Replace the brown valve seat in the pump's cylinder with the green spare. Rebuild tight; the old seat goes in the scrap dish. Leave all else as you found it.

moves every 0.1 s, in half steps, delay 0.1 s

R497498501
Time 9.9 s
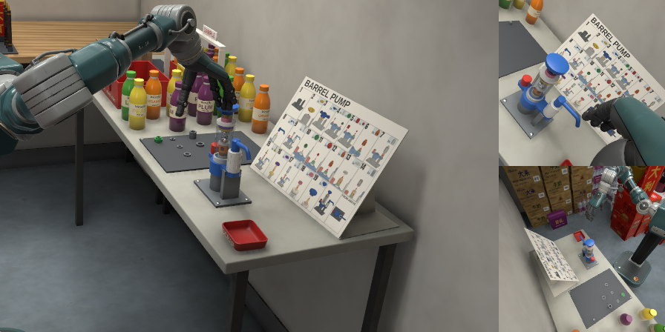C524 R482618588500600500571500571096t515488623i521606624m504606625r487607622l472604602e426586499

R497494501
R497484501e501488498
R497472501e501472498
R497458501e501460498
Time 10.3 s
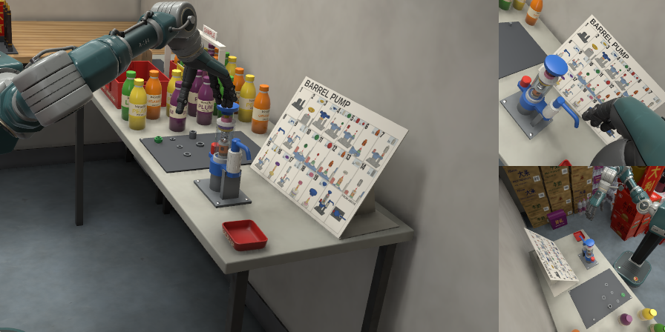C524 R482615587500600500571500571096t515488623i521606624m504606625r487607622l472604602e426585499

R499448502e500456500
R499444502e502456501
R497448501e500458500
R497454501e501460498
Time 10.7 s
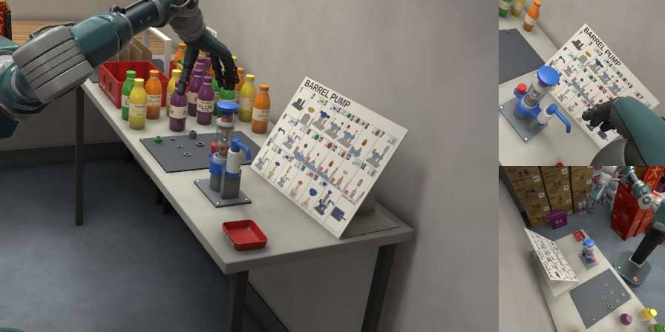C524 R482605587500600500571500571096t515488623i521606624m504606625r487607622l472604602e426575499

R497456501e501460498
R497456501e501460498
R496456503e501460498
R496456503e501460498
